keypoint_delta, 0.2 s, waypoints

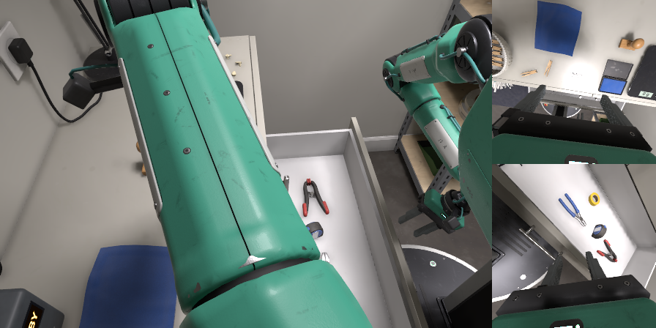R 408 888 473, -52 85 3, -74 -47 48, 47. L -92 359 295, 0 100 0, -4 0 100, 110. Camera 1117, -4 78 63, 100 6 0

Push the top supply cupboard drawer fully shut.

R539529487484495508489489488 L500500500500500500500501500
